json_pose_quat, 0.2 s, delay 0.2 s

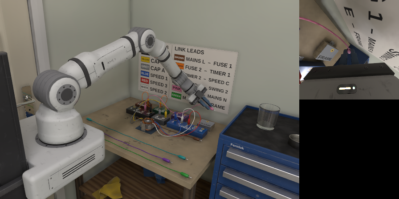R 813 -239 102, 35 -67 -65, 68 -29 67, 11. Base. Camera -376 -642 602, 78 52 -36, 56 -82 3
{"arm": {"position": [0.813, -0.239, 0.102], "rotation": [0.419, 0.803, 0.424, -0.003], "gripper": 0.011}, "base": [0.000, 0.000, 0.000]}

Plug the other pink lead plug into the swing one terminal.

{"arm": {"position": [0.804, -0.208, 0.122], "rotation": [0.405, 0.855, 0.310, 0.095], "gripper": 0.000}}
